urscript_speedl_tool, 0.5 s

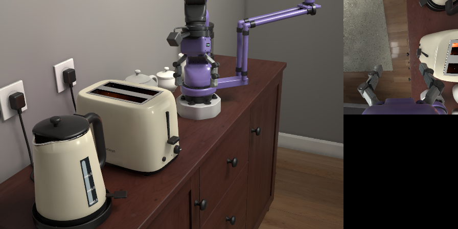R 45 375 1002, -2 97 -24, -86 11 49, 82. Camera 1416, -1 41 91, 100 3 0

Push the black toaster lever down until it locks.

halt
